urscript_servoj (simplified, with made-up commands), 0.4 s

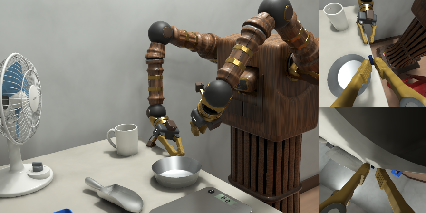R joints 115 0 11 105 -78 51 167, 453 5 12, 18 87 -46, -95 4 -31, 14. L joints 133 6 -4 87 41 -73 60, 479 157 147, -22 -68 -70, -97 10 22, 6. Torso joints 242. Camera 1210 1068 567, -52 -80 -28, -83 56 -4
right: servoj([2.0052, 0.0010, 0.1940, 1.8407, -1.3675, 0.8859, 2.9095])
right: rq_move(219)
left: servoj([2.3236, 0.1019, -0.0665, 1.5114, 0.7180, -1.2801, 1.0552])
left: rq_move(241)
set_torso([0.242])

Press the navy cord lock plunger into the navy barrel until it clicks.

right: servoj([2.0020, -0.0034, 0.1981, 1.8414, -1.3652, 0.8809, 2.9154])
right: rq_move(255)
left: servoj([2.3230, 0.1021, -0.0666, 1.5101, 0.7179, -1.2811, 1.0557])
left: rq_move(255)
